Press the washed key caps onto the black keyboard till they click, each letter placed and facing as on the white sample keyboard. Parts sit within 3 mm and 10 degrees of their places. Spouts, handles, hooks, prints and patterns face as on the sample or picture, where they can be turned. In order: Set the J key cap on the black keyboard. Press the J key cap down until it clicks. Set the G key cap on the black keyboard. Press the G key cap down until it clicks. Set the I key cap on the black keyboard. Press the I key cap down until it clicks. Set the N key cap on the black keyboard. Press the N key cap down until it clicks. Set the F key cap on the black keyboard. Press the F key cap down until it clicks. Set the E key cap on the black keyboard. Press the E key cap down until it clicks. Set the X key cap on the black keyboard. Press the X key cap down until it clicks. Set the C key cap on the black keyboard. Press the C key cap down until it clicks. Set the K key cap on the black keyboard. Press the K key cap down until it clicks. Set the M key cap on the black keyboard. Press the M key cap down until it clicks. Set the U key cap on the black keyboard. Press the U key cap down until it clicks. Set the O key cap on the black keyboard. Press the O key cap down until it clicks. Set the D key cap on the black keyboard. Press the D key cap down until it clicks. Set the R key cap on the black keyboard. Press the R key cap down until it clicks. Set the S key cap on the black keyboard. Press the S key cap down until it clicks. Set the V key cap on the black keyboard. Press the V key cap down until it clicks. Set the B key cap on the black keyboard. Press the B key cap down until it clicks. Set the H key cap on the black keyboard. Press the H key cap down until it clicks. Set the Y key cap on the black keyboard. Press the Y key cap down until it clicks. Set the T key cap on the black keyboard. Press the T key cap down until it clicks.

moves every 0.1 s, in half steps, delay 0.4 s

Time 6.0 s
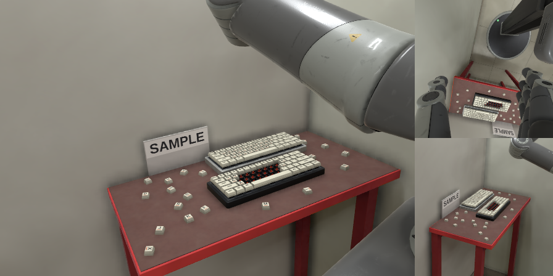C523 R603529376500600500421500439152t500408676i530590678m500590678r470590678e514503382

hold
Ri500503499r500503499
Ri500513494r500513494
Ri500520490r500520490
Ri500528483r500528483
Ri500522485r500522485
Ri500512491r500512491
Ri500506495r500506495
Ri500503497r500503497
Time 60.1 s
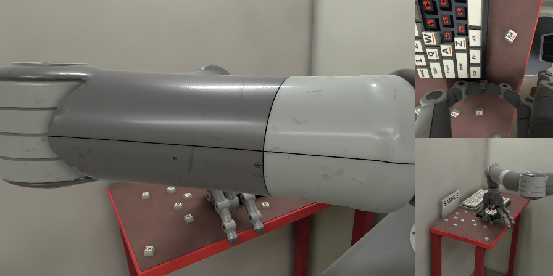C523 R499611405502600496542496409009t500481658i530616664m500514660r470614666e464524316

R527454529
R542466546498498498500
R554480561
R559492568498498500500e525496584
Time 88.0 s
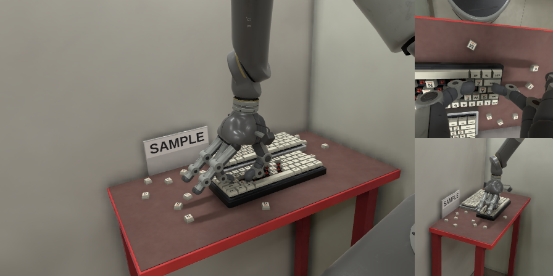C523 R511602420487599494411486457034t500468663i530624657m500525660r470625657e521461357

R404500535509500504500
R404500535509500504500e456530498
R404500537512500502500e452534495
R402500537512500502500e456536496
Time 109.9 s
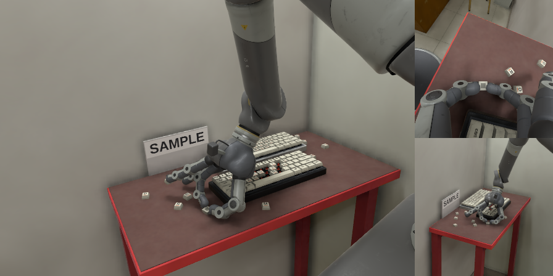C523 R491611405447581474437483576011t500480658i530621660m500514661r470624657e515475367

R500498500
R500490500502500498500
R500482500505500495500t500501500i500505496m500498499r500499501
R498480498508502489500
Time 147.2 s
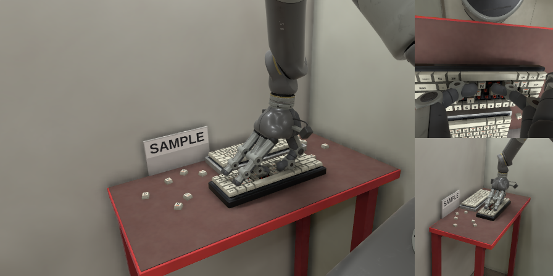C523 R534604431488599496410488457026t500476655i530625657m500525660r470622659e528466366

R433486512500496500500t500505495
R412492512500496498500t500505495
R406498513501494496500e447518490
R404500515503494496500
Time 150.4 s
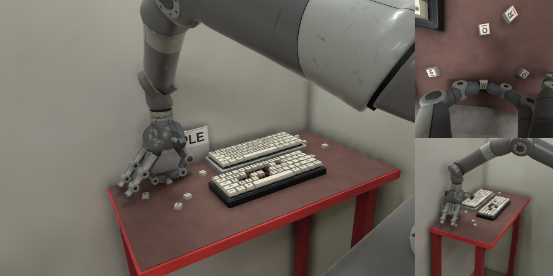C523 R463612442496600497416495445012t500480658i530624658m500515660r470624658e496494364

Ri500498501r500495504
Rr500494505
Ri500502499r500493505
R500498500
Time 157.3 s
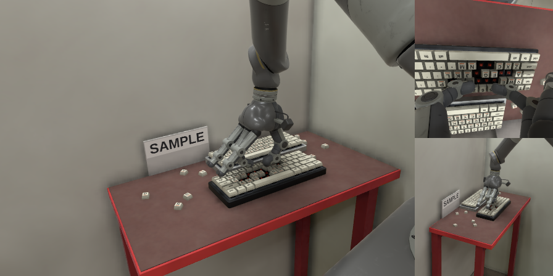C523 R525601438488599495410487459032t500470662i530625657m500525660r470622659e525469367

R425500474501556494500
R424500472499556494500
R424500472499556496500e432516449
R425502474499556496500
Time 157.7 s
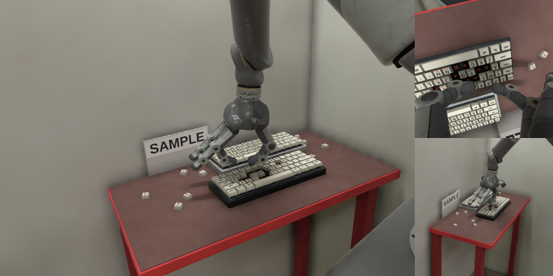C523 R512598433488599499401488489030t500472659i530625657m500525660r470622659e517467360

R425504474499554496500
R427506475499554496500
R437514478498548498500
R448526482498538498500
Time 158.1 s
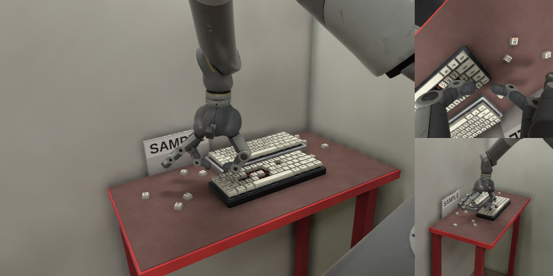C523 R496598428492600503406492532029t500473658i530625657m500525660r470622659e503469349

R469534490498522498500e468536488
R487534496500510500500e480528500
R496520499
R500508500500500502500
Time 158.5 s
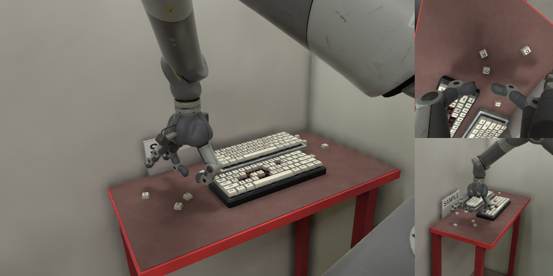C523 R481601422496600503425495566029t500473658i530625657m500525660r470622659e491475339

hold
hold
hold
R500514498t500503500m500496500r500502498
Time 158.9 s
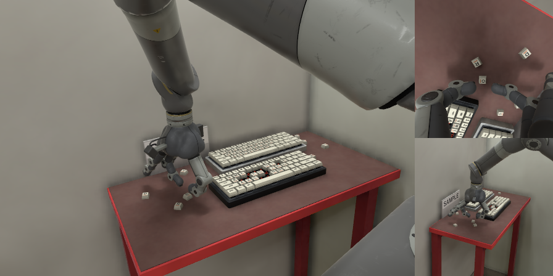C523 R478606422497600503430496571029t500473658i530625657m500525660r470622659e486481338

R500528498t500511500m500488500
R500526498
R500514500t500500499m500499499
R500506500t500500498i500495504m500498498r500500499
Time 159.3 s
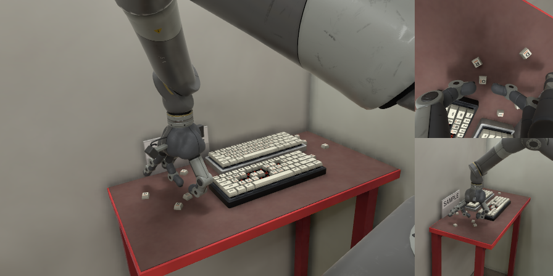C523 R478607422497600503430495571029t500473658i530625657m500525660r470622659e486481338

Rt500502500i500499500m500498500r500503497
Rt500503500i500501499r500504496
Rt500505500
Rt500501499i500501500m500499499r500505496
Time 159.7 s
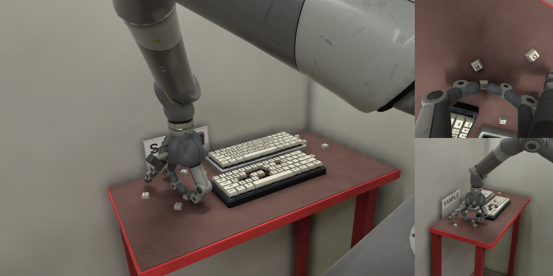C523 R478611421497600503430496571013t500480658i530625657m500516660r470621660e485483340

Rt500501499i500495505m500497498r500502498
R500500500t500502499i500493506m500496498r500499500
Rr500498502
Rr500499500
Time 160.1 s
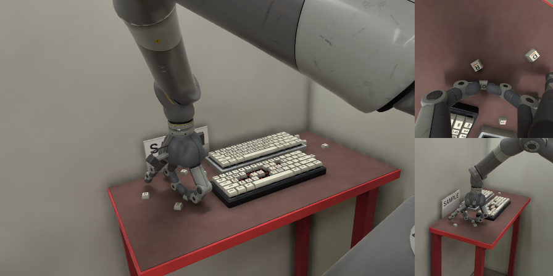C523 R478612421497600503430496571010t500482658i530625657m500515660r470620661e485483340

R500498500i500495503r500501499
R500496500i500495504
R500492500i500494504
R502486500
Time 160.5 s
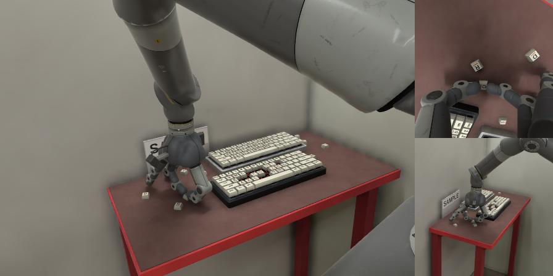C523 R478611421497600503430496571010t500482658i530618663m500514660r470616665e485483340

R506470501
R513456504
R532452512500504500500e515476495
R555456522500508500500
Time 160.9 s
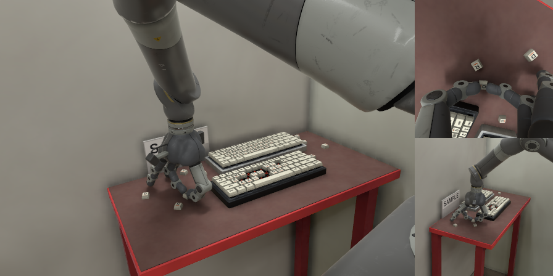C523 R478610421497600503430496571010t500482658i530612667m500514660r470613667e485483340

R576472530500512500500
R591488535500514500500
R599498538500516500500e527498540
R599498538500516500500e527502542
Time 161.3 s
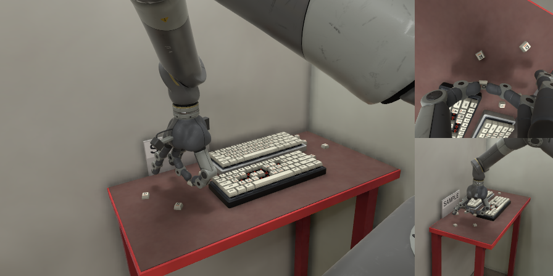C523 R483601423497600504431495573010t500481658i530611667m500514660r470613667e488478338

R597500538502514500500e529502544
R597500538502514500500e533502545
R597500536502516500500e534506545
R595500536502514500500e534508545
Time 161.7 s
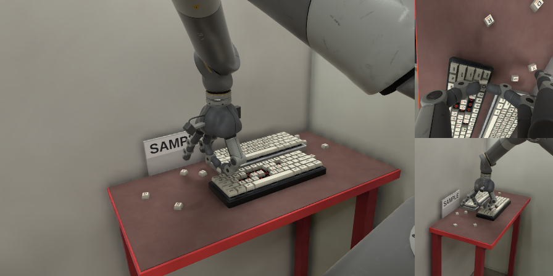C523 R503598431497600504440495580010t500482658i530611667m500514660r470613667e494475345

R587502534502514500500
R574506530500512500500
R553514520500508500500
R532518512
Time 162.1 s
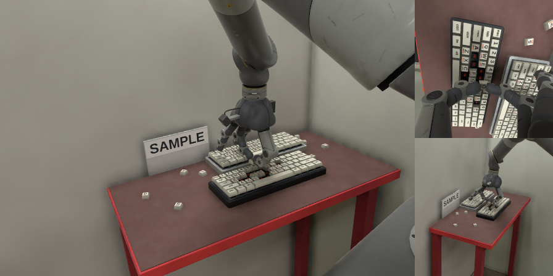C523 R525598439497600505449494586010t500482658i530611667m500514660r470613667e502476355

R513514504502502498500
R504508501
hold
hold
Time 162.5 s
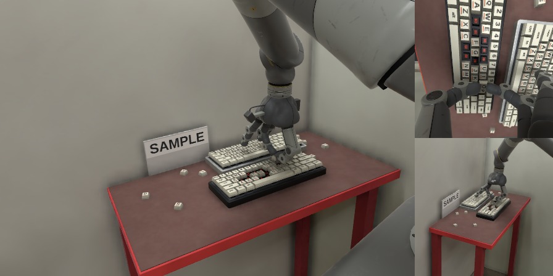C523 R539601445497600506456493590010t500482658i530611667m500514660r470613667e508478364

hold
R498504502494496499500
R496508501491494496500
R498510500492496497500
R498506500
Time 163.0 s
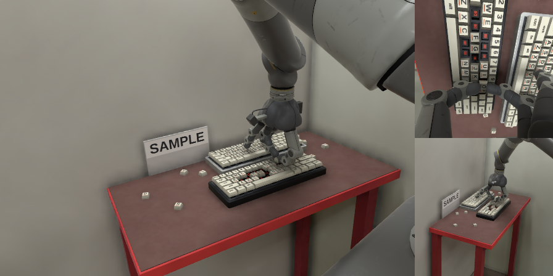C523 R540602445497600507456493590010t500482658i530611667m500514660r470613667e509479365

R500504498
hold
hold
Rt500502499m500498499r500505496
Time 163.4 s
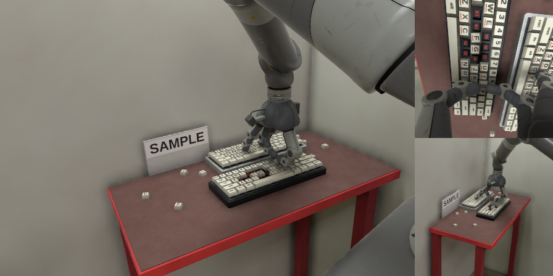C523 R540603445499600502454498589010t500481658i530611667m500514660r470613666e508482367

R500504500t500501500m500499500r500501499
Rt500499500i500499500m500501500r500500501
Rt500497500i500499500m500502500
Rt500496500i500500501m500504500
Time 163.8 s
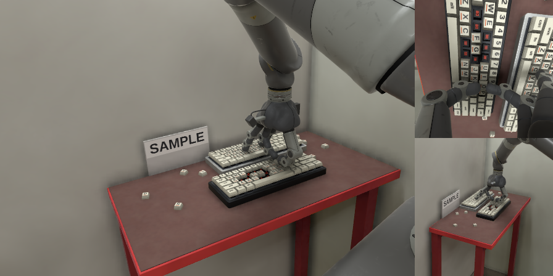C523 R540604445499600502454497589010t500482658i530612667m500514660r470614666e509481367

R500502498t500495500i500499501m500505500
R500496498506500501500t500493500i500504497m500509500r500503498
R500492500513500506500i500509493
R500490500515500509500i500511491r500507494
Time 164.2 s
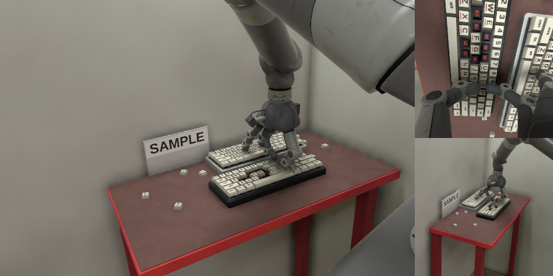C523 R540604445498600503454497589012t500480658i530612666m500515660r470614666e509482367

R500494502511500506500i500508494r500505495e506482489
R498498502506500503500r500505496
R500500500502500500500r500505496
hold
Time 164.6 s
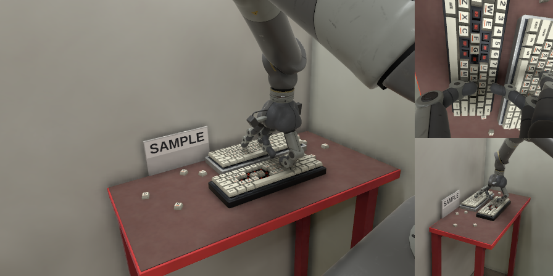C523 R540603446495599509454490588027t500474658i530619662m500524660r470615665e510479365

R500498500r500505496
Rr500505496
Ri500500499
R497500508
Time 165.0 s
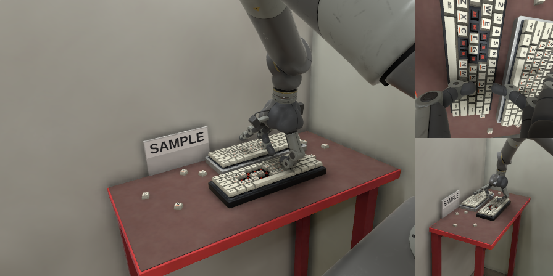C523 R540602446493599513454485588029t500472658i530624657m500525660r470619662e511476364

R490500521i500501499
R487502526i500503497
R490504521i500503497
R496508511i500505496
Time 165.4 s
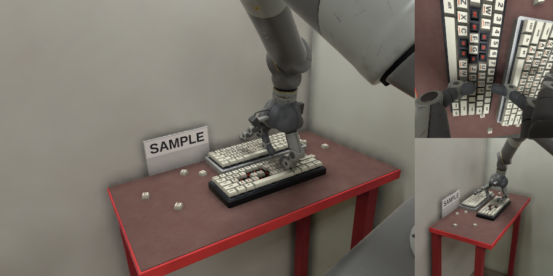C523 R540602446493599513454485588029t500472658i530623659m500525660r470624658e511476364

R499514504502500500500
R500524498504500501500i500505496
R501536496504500503500
R501538496504500503500
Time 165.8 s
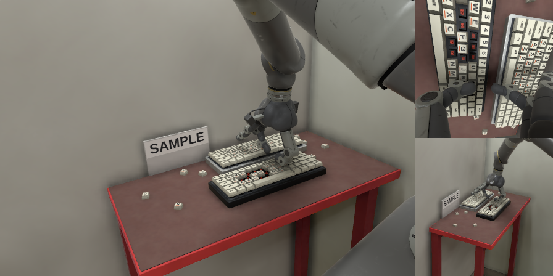C523 R537603451493599513454486588029t500472658i530620661m500525660r470625657e510479366

R498538498
Rt500496505
R498536500t500494506
hold
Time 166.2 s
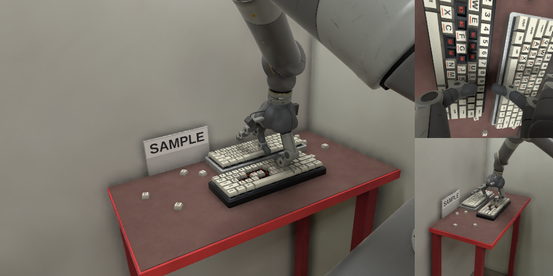C523 R538604450493599514455485588026t500476655i530624657m500525660r470625657e511480367

R498522502507498505500t500492507
R497500504503498505500t500491508
R495482505503498505500t500491508e501486492
R494474501504496503500t500491506e501482486
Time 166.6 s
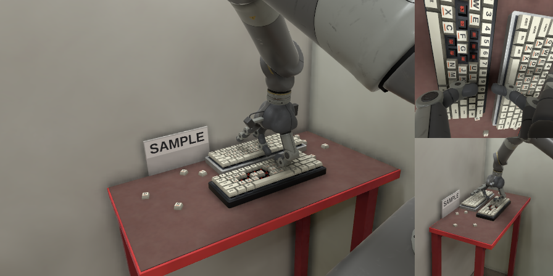C523 R538604450495599512455487588025t500477654i530625657m500525660r470625657e510481367

R475476491504486501500t500497501e499476482
R448482484500472500500t500503497e494478477
R426488480498460500500e490482476
R419496477498454498500t500504497e486488477
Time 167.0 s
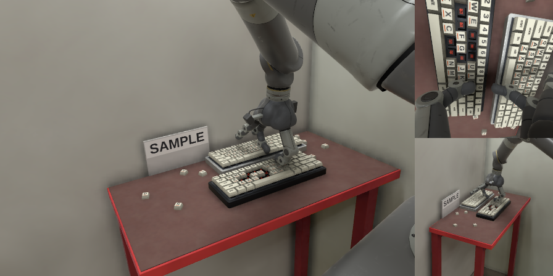C523 R537602451494599511453487588032t500470661i530625657m500525660r470625657e510480366

R415498476496452497500e484492479
R415500476496450497500e483496483
R413500476497450495500
R413500476497452495500
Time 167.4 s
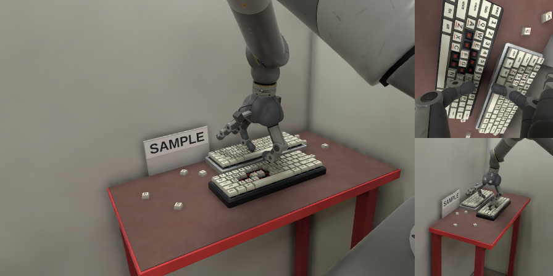C523 R525598447492599510434487574031t500471659i530625657m500525660r470625657e509476362

R411500474498456498500
R409502473498462498500
R409500473498468498500e470510476
R407500473500474498500
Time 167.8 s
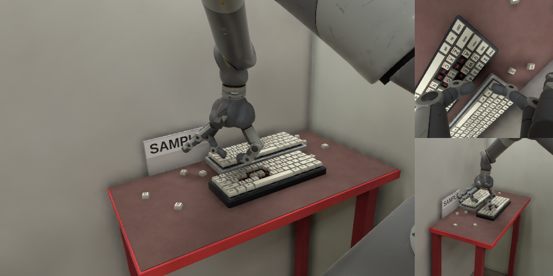C523 R505598442492600504411491544029t500472658i530625657m500525660r470625657e505475357

R405500473500480498500
R405500473500482500500
R405502473500482500500
R407502473500482498500e467524480
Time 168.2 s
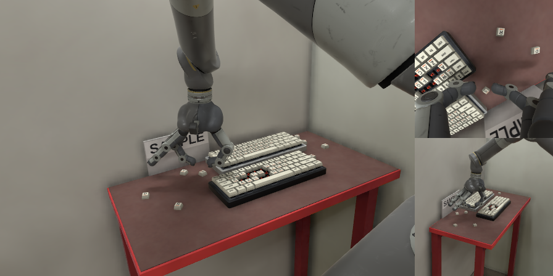C523 R486598436494600501402494518029t500472658i530625657m500525660r470625657e499476353

R415508474498484498500e468530484
R429522479500486500500e473532493
R452532487500490502500
R477534494
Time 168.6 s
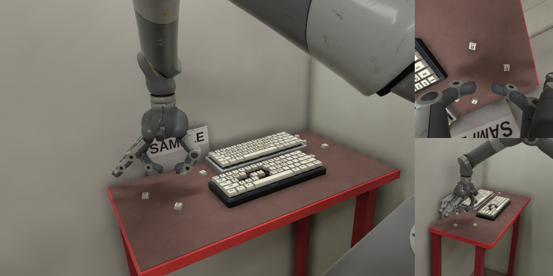C523 R465598430495600501400495503029t500472658i530625657m500525660r470625657e493479348

R492526499
R498514500
R500504500
hold
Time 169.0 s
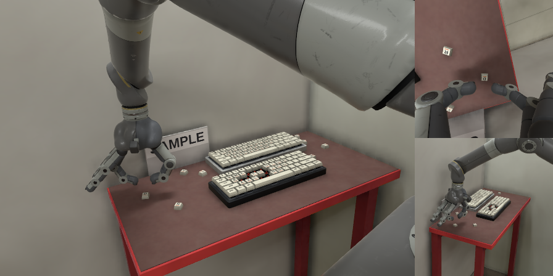C523 R451604425496600499400496494029t500472658i530625657m500525660r470625657e487486346

hold
R500516500t500507500m500492500
R500528498t500511500m500488500
R500526500t500511500
R500514500m500495500
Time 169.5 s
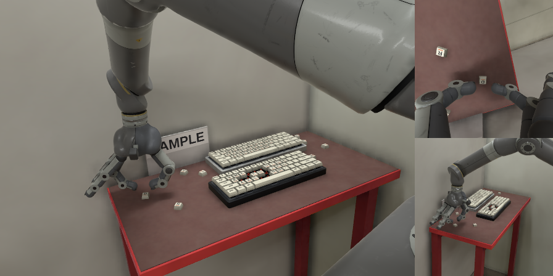C523 R450606425495600500400495494029t500472658i530625657m500525660r470625657e486488347

R500506500t500501500m500498500
Rt500497499i500499501m500498499
Rt500498498i500496503m500496498r500496504
R500500500i500494505r500494505
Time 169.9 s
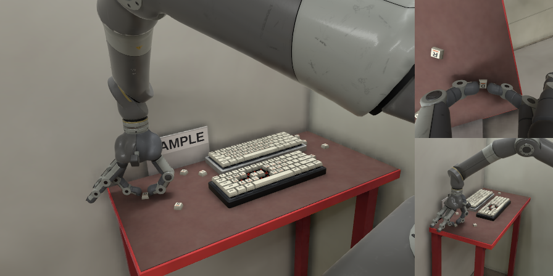C523 R450611425495600499400495494011t500481658i530625657m500515660r470625657e486490348

Rt500501499i500493505m500496499r500493506
Ri500492506r500495504
Ri500493505r500495504
Ri500495504r500496503
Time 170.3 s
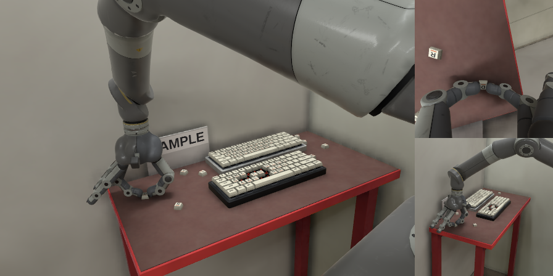C523 R450612425495600500400495494010t500481658i530624658m500514660r470624658e485490348

Rt500502499i500496503r500496503
R500498500
R500496500
R500492500
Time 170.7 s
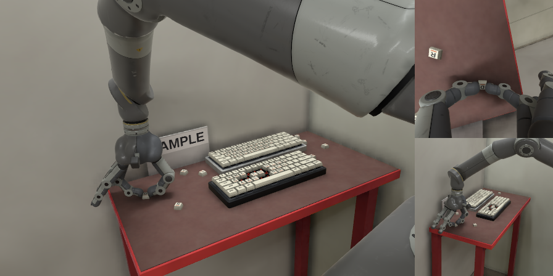C523 R450612425495600500400495494010t500480658i530615665m500513660r470617664e485490348

R502486500
R506470499500498500500
R514456501
R536450501500494500500
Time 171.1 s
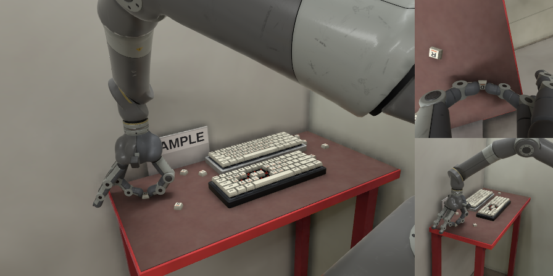C523 R450611425495600500400495494010t500480658i530611667m500513660r470613666e486490348

R560456503500490500500e528454493
R582472505500486500500e535456500
R597488505498484500500e541460511
R604496507498484500500
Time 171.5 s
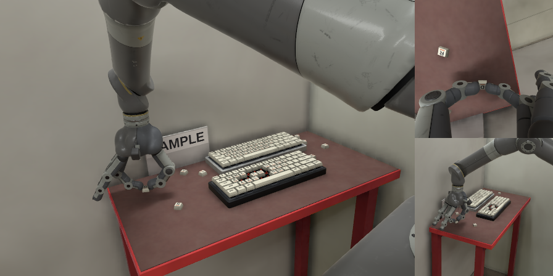C523 R452605425495600500400495493010t500480658i530611667m500513660r470613666e487486347

R605500505500484500500
R605500505500482500500
R605500505498482500500
R604500507498484500500e547478521
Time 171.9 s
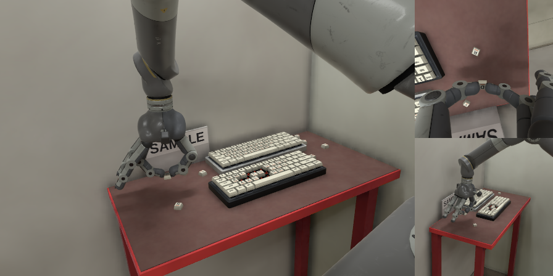C523 R469598426495600499402495483010t500480658i530611667m500513660r470613666e495475347

R603500505500484502500e545482518
R593502505500484500500e543484520
R581506503500486500500e537490521
R556514504500492500500e525498519
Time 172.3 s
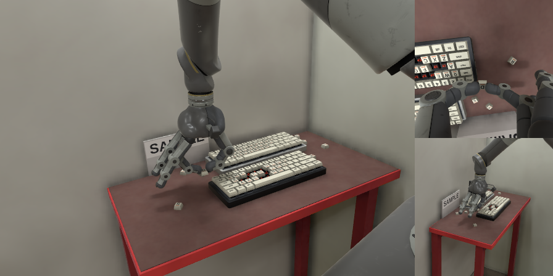C523 R492598427494600498405494470010t500480658i530611667m500513660r470613666e507468352

R534518502498496500500
R516514499
R504508501
hold
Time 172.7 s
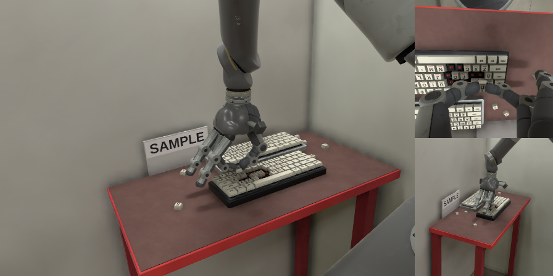C523 R513599428493600498409493459010t500480658i530611667m500513660r470613666e517464356

hold
hold
R498504498503498494500
R497508495506498489500
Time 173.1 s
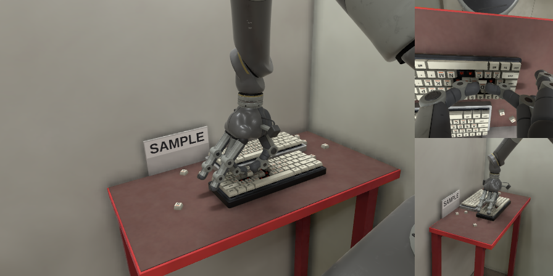C523 R517602429493600497410492457010t500480658i530611667m500513660r470613666e519465359

R497508495
R500506498
hold
hold
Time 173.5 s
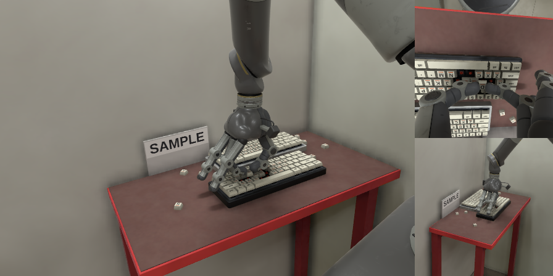C523 R517602429495600497410494457010t500480658i530611667m500513660r470613666e518465358

R498500500
hold
Rt500501500
Rm500499500
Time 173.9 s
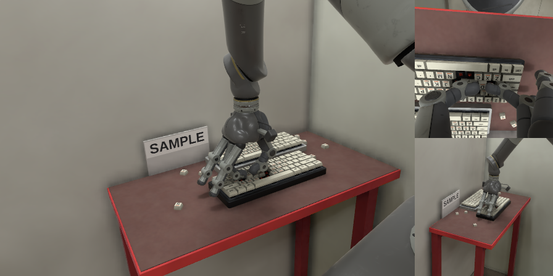C523 R517604428498600499410498456010t500480658i530611667m500513660r470613666e515466357

R500502500t500499500m500501500
Rt500498500m500503500
Rt500490501i500506496m500512500r500505496
Rt500488502i500510493m500512500r500508494
